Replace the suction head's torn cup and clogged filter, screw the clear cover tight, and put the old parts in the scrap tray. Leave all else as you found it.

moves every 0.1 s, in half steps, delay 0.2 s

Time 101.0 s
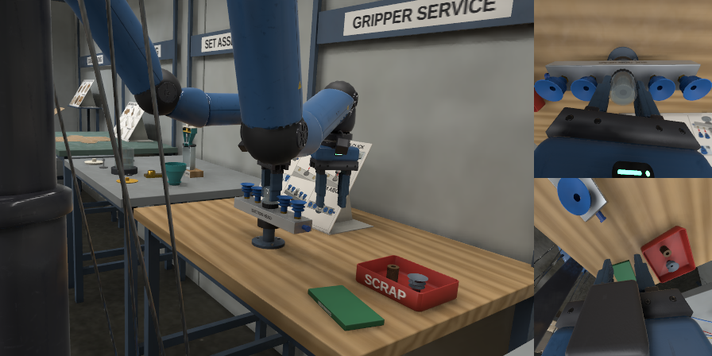C510 R541557484500600500598500518039e506513414 L509566531500600500470500595042e446500482

L500500500500608500500
L500500500500608500500
L500500500500608500500
L500500500500608500500
L498500500500610500500
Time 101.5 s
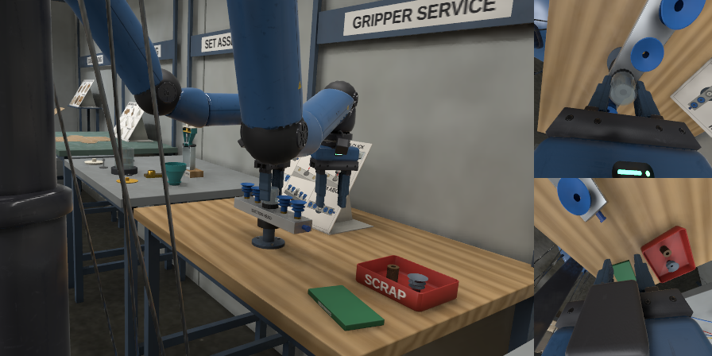C510 R541557484500600500598500518039e506513414 L509566531500600500567500574042e446500482

L498500500500610500500
L500500500500608500500
L500500500500608500500
L500500500500600500500
L498500500500562500500
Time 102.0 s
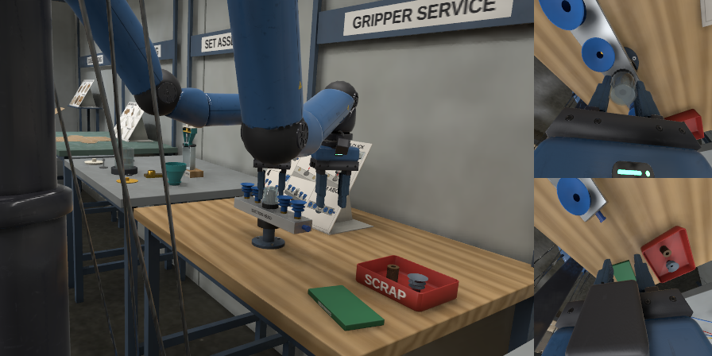C510 R541557484500600500598500518039e506513414 L509566531500600500598500479042e446500482

hold
hold
hold
L500500500500500500514
L500500500500500500506
hold
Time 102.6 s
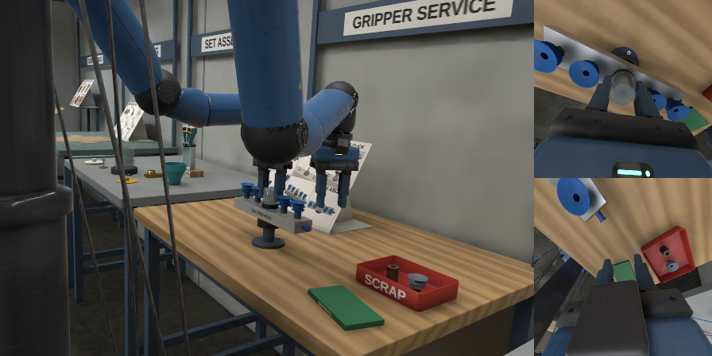C510 R541557484500600500598500518039e506513414 L509566531500600500577500436042e446500482

hold
L500500500500494500500
L498500500500462500500
L500498500500430500500
L500498500500416500500
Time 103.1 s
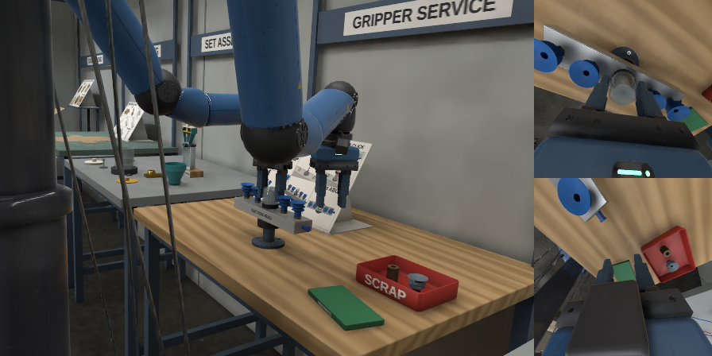C510 R541557484500600500598500518039e506513414 L509566531500600500578500437048e446500482

L500498500500412500500
L500498500500412500500
L500498500500414500500
L500498500500414500500
L500498498500412500500
